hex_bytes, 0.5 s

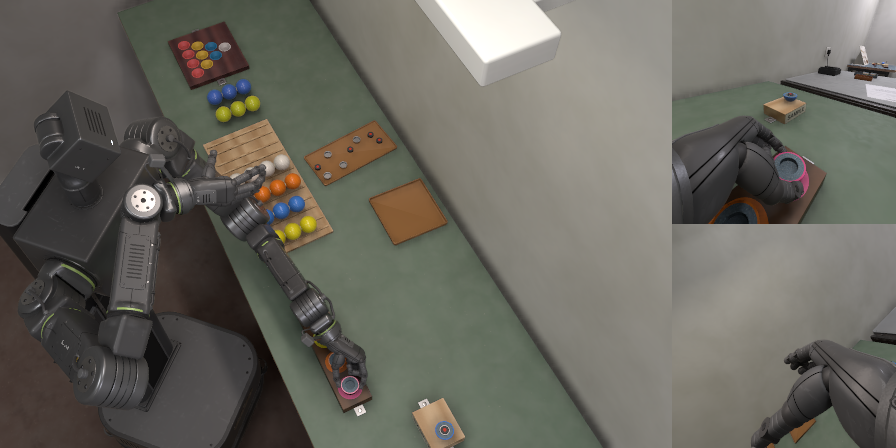R -222 1144 844, 35 28 90, 93 4 -37, 81, tips 13 -10 103, 18 89 104, 3 90 105, -11 90 102, -24 88 86. L -24 1682 607, -3 72 -69, -99 4 9, 23, tips 12 -15 104, 12 -63 105, 5 -36 58, -8 -34 52, -18 -34 47. Base. Camera 1729, -3 85 52, 100 3 0

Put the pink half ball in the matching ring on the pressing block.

8008008008008008000008008008008008008008008008008008008008008008007FC7FD7FF800800800E82800800800800800800800800800800800800800800800800800800
